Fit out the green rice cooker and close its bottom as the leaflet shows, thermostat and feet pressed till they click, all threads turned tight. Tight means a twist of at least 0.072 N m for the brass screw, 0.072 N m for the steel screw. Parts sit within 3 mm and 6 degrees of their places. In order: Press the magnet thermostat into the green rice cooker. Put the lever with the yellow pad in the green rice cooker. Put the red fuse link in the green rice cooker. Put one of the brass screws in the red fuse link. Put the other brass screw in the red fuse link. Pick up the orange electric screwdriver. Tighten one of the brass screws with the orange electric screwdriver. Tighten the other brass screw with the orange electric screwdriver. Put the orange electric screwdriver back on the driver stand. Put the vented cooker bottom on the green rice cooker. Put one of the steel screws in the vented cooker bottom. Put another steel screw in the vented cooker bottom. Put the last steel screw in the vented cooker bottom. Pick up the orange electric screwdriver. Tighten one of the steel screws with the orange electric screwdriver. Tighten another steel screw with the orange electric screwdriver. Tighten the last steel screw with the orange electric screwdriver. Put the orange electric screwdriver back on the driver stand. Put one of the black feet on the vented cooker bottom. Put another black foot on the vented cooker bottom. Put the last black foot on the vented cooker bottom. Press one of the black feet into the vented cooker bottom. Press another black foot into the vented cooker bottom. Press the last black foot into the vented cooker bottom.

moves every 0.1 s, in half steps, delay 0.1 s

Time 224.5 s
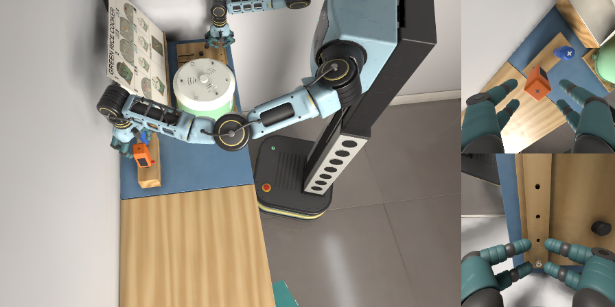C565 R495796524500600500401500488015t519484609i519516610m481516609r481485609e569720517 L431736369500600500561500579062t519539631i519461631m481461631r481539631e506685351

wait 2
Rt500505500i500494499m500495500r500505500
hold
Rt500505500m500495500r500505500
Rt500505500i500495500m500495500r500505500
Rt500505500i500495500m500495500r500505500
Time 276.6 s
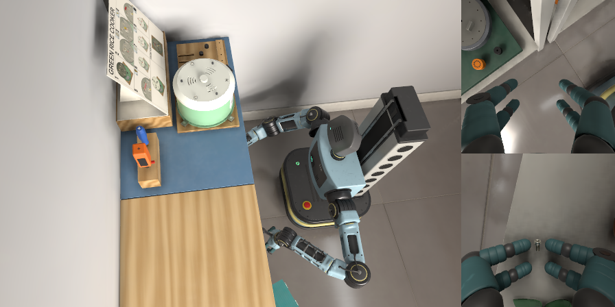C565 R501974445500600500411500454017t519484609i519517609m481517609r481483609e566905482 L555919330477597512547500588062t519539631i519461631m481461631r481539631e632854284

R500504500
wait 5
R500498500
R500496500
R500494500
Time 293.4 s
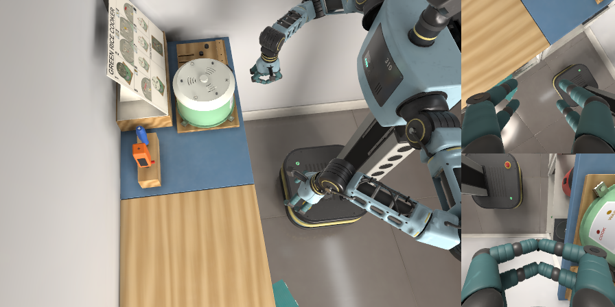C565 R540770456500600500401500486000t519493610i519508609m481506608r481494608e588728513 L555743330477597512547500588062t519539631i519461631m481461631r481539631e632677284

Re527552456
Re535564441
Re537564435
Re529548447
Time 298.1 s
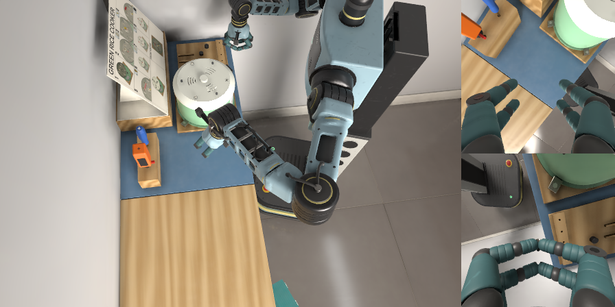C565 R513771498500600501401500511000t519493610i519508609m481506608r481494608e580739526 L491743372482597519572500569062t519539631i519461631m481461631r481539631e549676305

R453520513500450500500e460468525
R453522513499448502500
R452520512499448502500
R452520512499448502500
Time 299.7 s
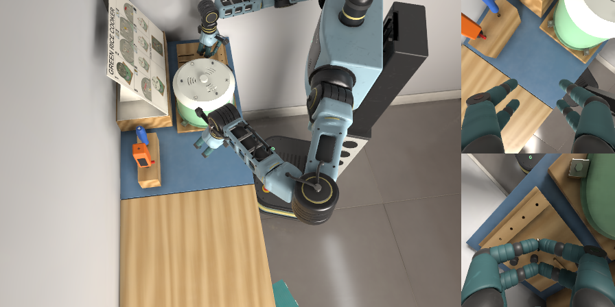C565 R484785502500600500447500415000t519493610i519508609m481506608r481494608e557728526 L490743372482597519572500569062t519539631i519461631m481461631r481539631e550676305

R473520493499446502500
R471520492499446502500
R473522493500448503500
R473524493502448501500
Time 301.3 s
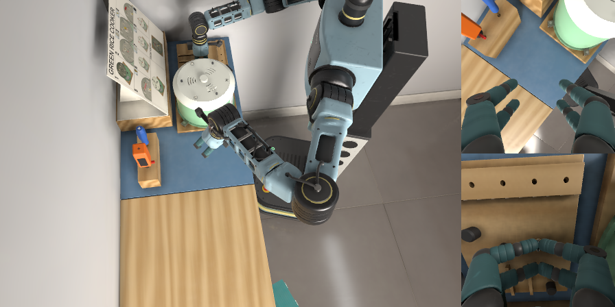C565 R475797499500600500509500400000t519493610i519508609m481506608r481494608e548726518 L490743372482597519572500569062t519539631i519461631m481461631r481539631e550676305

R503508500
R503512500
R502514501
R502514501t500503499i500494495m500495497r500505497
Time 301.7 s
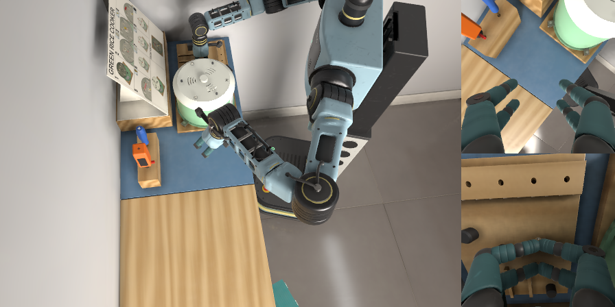C565 R475798499500600500509500400000t519495607i519507609m481506608r481494608e548727517 L490743372482597519572500569062t519539631i519461631m481461631r481539631e550676305

R502512501
R502498501t500502500i500494496r500504497
hold
Rr500505497
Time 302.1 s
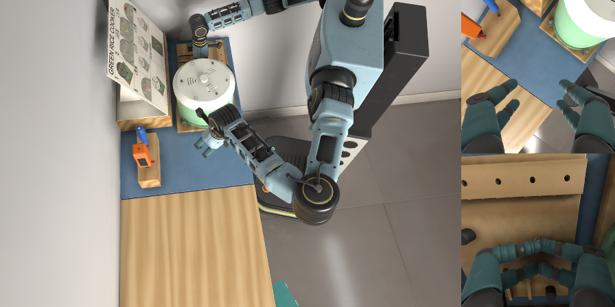C565 R475798499500600500509500400000t519496607i519507609m481506608r481494608e548727516 L491743372482597519572500569062t519539631i519461631m481461631r481539631e550676305

Ri500493495
hold
hold
hold
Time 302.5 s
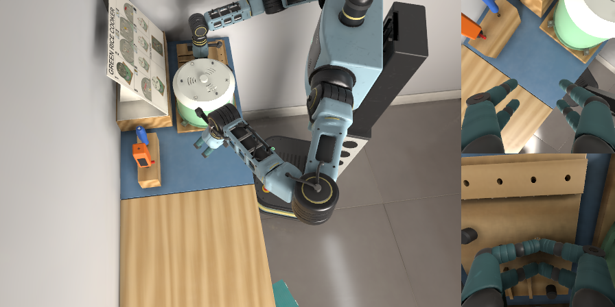C565 R475798499500600500509500400000t519496607i519507609m481506608r481494608e548727517 L490743372482597519572500569062t519539631i519461631m481461631r481539631e550676305

Rt500501499i500495496m500497497r500503497
R503500502t500496500i500501498m500502499r500498499
Rt500489501i500508499m500509500r500491500
Rt500487502i500511500m500511501r500488501
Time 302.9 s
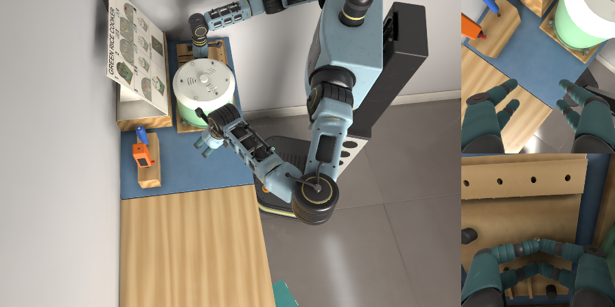C565 R475798499500600500509500400000t519494607i519508609m481507608r481493608e548727517 L490743372482597519572500569062t519539631i519461631m481461631r481539631e550676305

hold
Ri500505501r500495501
Rt500499500
hold
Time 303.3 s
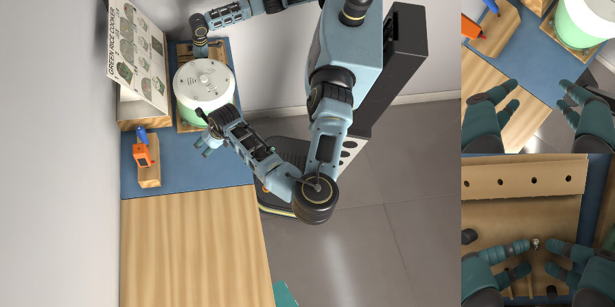C565 R475798499500600500509500400019t519482609i519517609m481517609r481483609e548727517 L490743372482597519572500569062t519539631i519461631m481461631r481539631e550676305

Rt500501500
Ri500499500m500499500
Rt500501500
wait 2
R502480501
R502462504502502501500
R503450507502514501500
R504450508502526501500
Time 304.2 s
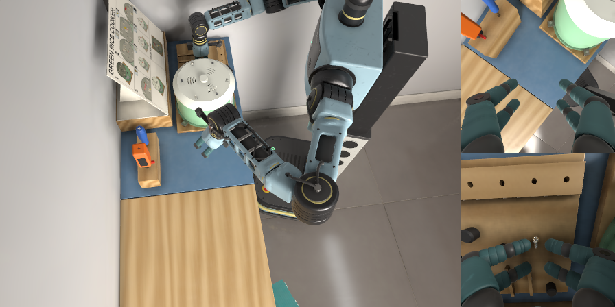C565 R475796500500600500509500400017t519483609i519516609m481516609r481483609e548726518 L490743372482597519572500569062t519539631i519461631m481461631r481539631e550676305

R504464508500538500500
R505478506500544500500
R507490507500548500500
R507494507500550500500
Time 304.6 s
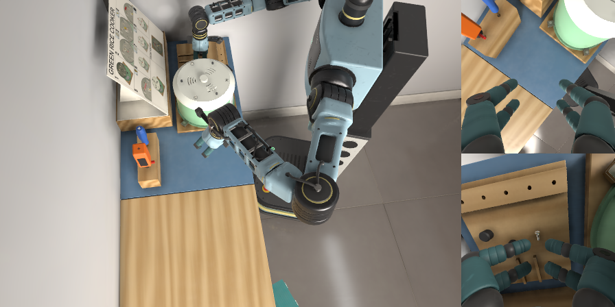C565 R475790501500600501492501400017t519483609i519516609m481516609r481483609e549726520 L490743372482597519572500569062t519539631i519461631m481461631r481539631e550676305

R507496507500552500500
R507496507500552500500
R508496506500552500500
R508496506500552500500
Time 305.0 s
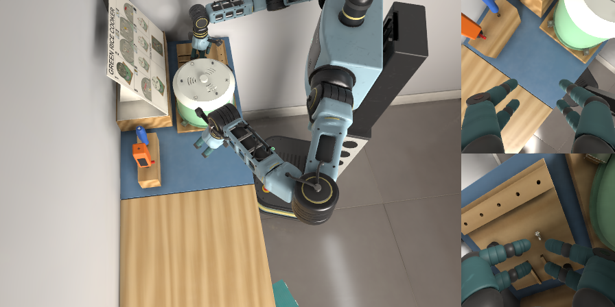C565 R476789502500600501465501406017t519483609i519516609m481516609r481483609e550727520 L490743372482597519572500569062t519539631i519461631m481461631r481539631e550676305

R508496506500552500500
R507496507500552500500
R507496507500552500500
R507496507500552500500
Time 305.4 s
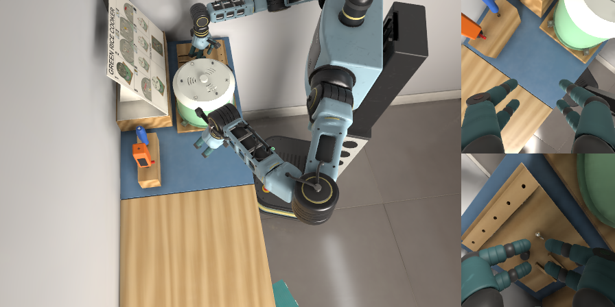C565 R477789502500600501440501420017t519483609i519516609m481516609r481483609e551728520 L490743372482597519572500569062t519539631i519461631m481461631r481539631e550676305

R507496507500550500500
R508496506500550500500
R506496505500550500500
R506496505500552500500
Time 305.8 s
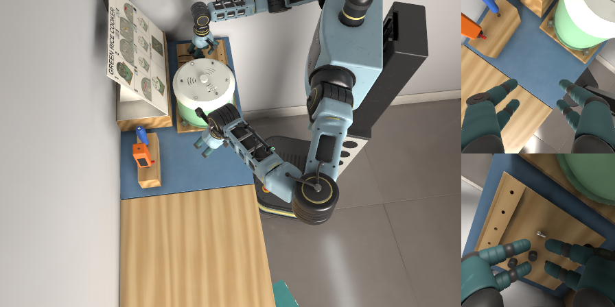C565 R478788504500600501420501440017t519483609i519516609m481516609r481483609e552729520 L490743372482597519572500569062t519539631i519461631m481461631r481539631e550676305

R507496507500552500500
R507496507500552500500
R507496507499552502500
R508498506499552502500
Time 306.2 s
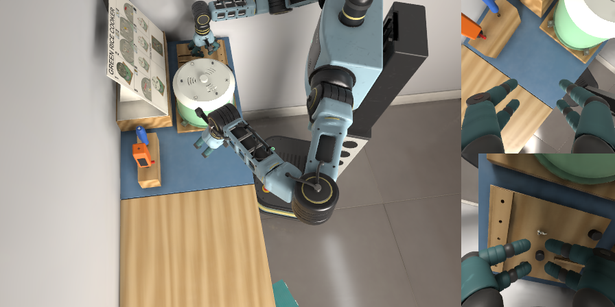C565 R479788504501600500407501464017t519483609i519516609m481516609r481483609e553730519 L490743372482597519572500569062t519539631i519461631m481461631r481539631e550676305

R509498504496550502500
R509500501494550505500
R507500500491550509500
R508502499489550509500
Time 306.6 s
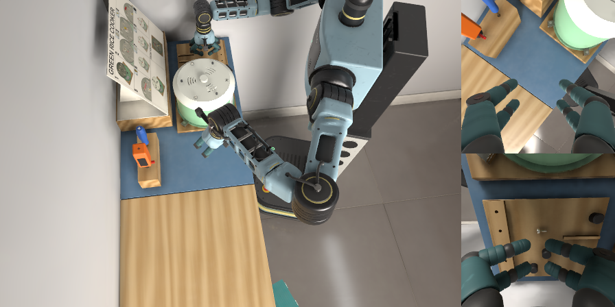C565 R479787505499600499400499491017t519483609i519516609m481516609r481483609e555732519 L490743372482597519572500569062t519539631i519461631m481461631r481539631e550676305

R508500499487548511500
R510502497486548512500
R510502497486548512500
R510502497486548512500e536518504
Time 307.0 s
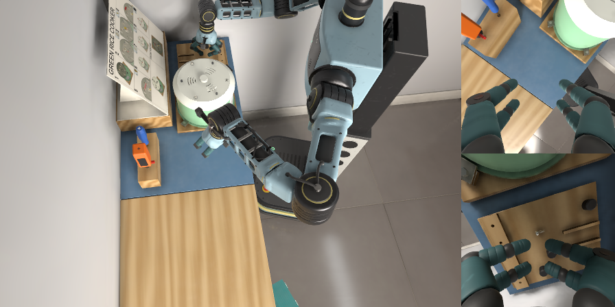C565 R480788504493600493402494519017t519483609i519516609m481516609r481483609e560735519 L490743372482597519572500569062t519539631i519461631m481461631r481539631e550676305

R510500497486548512500
R510502497486548512500
R510502497486548512500
R510502497486548512500
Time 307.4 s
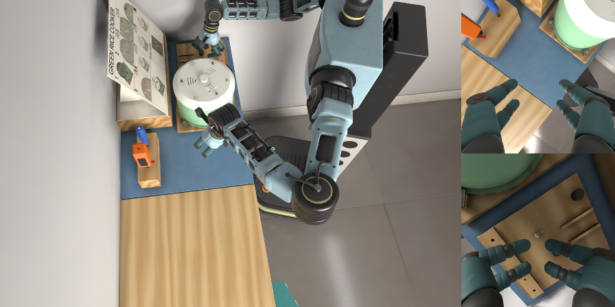C565 R481788504484598489411490544017t519483609i519516609m481516609r481483609e566738519 L490743372482597519572500569062t519539631i519461631m481461631r481539631e550676305

R511502495486548512500
R511502495486548512500
R511502495486548512500
R510502497486548512500
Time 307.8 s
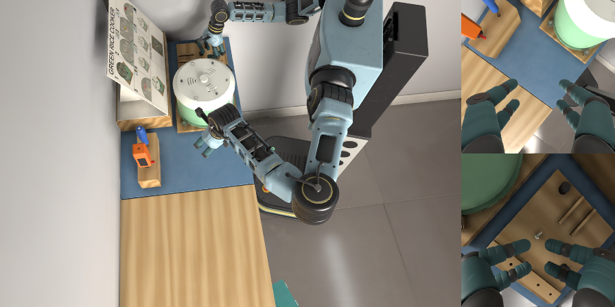C565 R482788503475596487426489566017t519483609i519516609m481516609r481483609e572742518 L490743372482597519572500569062t519539631i519461631m481461631r481539631e550676305

R511502495486548512500
R510502497486550512500
R511502495487550511500
R509502494486548512500
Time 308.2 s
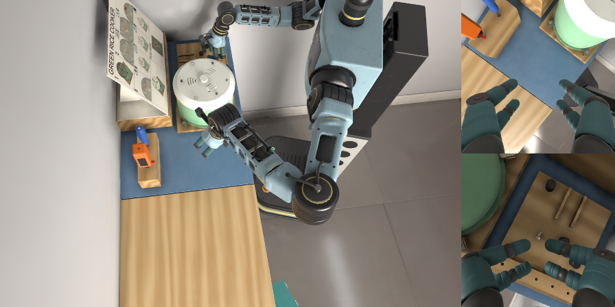C565 R483789502465593488447491584017t519483609i519516609m481516609r481483609e579745515 L490743372482597519572500569062t519539631i519461631m481461631r481539631e550677305

R509502494486548512500
R508502496486548512500
R508502496487548515500
R505504496486544519500
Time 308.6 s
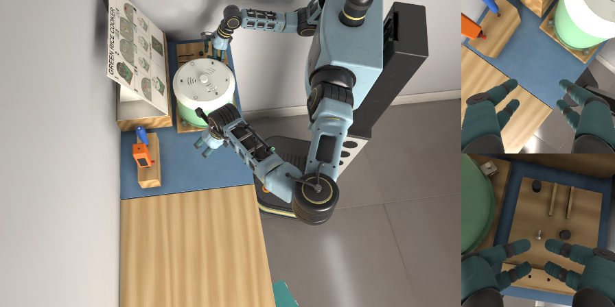C565 R484789502457590491471495596017t519483609i519516609m481516609r481483609e584748510 L490743372482597519572500569062t519539631i519461631m481461631r481539631e550677305

R498504496489534529500
R492506497490522537500
R487506498494512545500
R483506500496506549500
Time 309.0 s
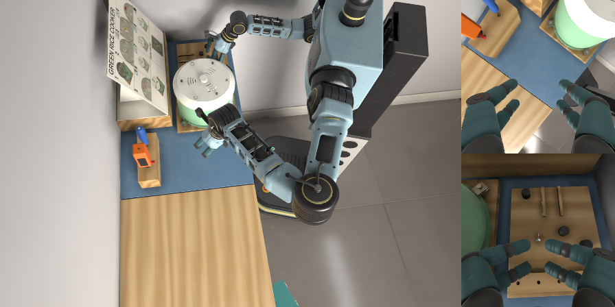C565 R483790501444583495492500600017t519483609i519516609m481516609r481483609e591750504 L491743372482597519572500569062t519539631i519461631m481461631r481539631e550677305

R481506499497502552500
R481506499497500552500
R481506499497500552500
R483506500498500550500
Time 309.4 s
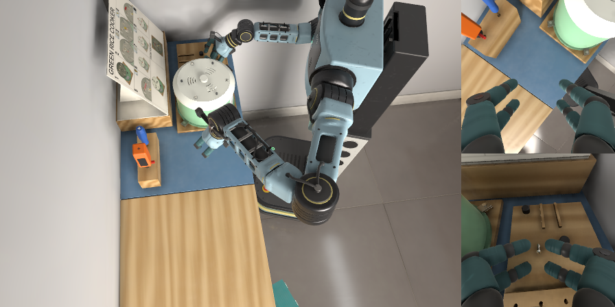C565 R480790500424565495494501600017t519483609i519516609m481516609r481483609e598751501 L491743372482597519572500569062t519539631i519461631m481461631r481539631e550677305

R484506501497500542500
R489504502498500533500
hold
hold
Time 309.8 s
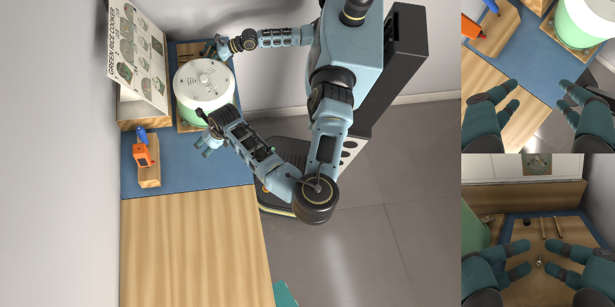C565 R477791500411545494494501600017t519483609i519516609m481516609r481483609e600750502 L491743372482597519572500569062t519539631i519461631m481461631r481539631e549677305

hold
hold
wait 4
R502502501
R502506501
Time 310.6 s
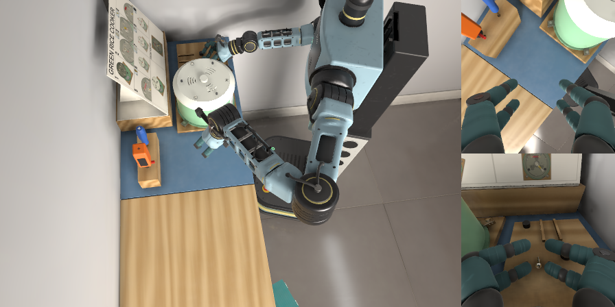C565 R476791500409541494494500600017t519483609i519516609m481516609r481483609e601750503 L490743372482597519572500569062t519539631i519461631m481461631r481539631e549677305

R500510500502498501500
R500512500
R500512500500496503500
R500512503499496502500
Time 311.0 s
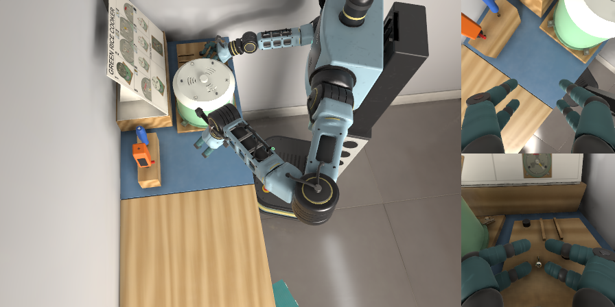C565 R476792500409541494493500600017t519483609i519516609m481516609r481483609e600750503 L491743372482597519572500569062t519539631i519461631m481461631r481539631e550677305

R500510503
hold
R502500501500500500500r500501500
hold
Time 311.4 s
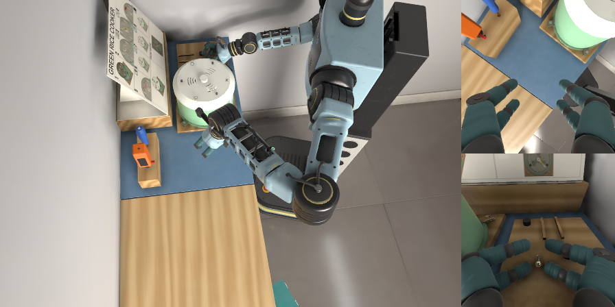C565 R476793500409540492491500600017t519483609i519516609m481516609r481483609e599749506 L491742372482597519572500569062t519539631i519461631m481461631r481539631e549677305

hold
hold
Rm500501501
Rr500500501
hold
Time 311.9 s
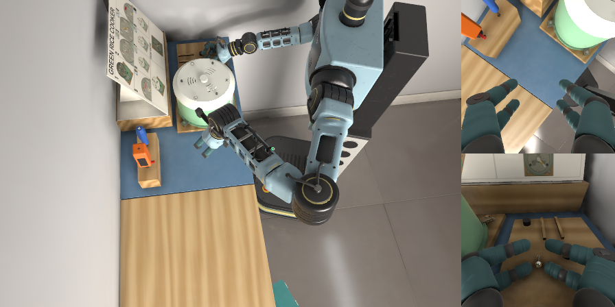C565 R476793500409540492492500600017t519483609i519516609m481516609r481484609e599749506 L491743372482597519572500569062t519539631i519461631m481461631r481539631e549677305

hold
hold
R502500501
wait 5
Rt500505500i500495500m500495500r500505500
hold
Rt500505500i500495500m500495500r500505500
Rt500505500i500495500m500495500r500505500
Rt500505500i500495500m500495500r500505500
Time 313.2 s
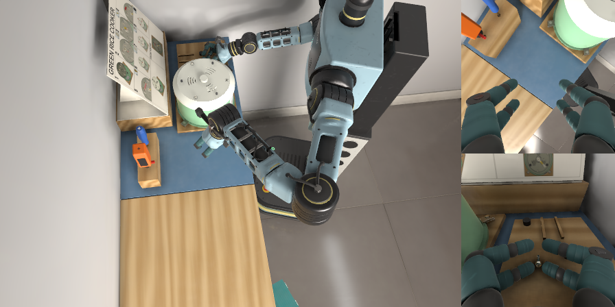C565 R476793500409541492492500600008t519488609i519512609m481512609r481487609e599749506 L491743372482597519572500569062t519539631i519461631m481461631r481539631e549677305

Rt500505500i500495500m500495500r500505500
Rt500505500i500495500m500495500r500505500
Rt500501499i500499499m500499499r500502499
Rt500502498i500497497m500496497r500504497
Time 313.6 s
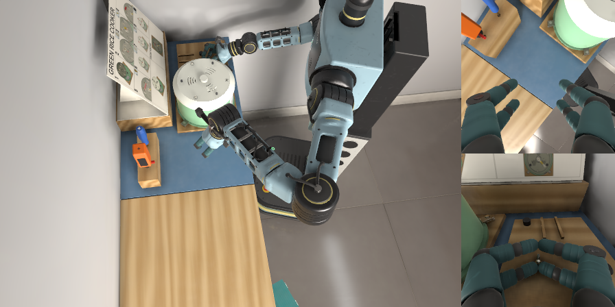C565 R476793500409541492492500600000t519493609i519507609m481508609r481492610e599749506 L491743372482597519572500569062t519539631i519461631m481461631r481539631e549677305

Ri500498498m500497498r500503498
Rt500501499
hold
hold
Rr500503498
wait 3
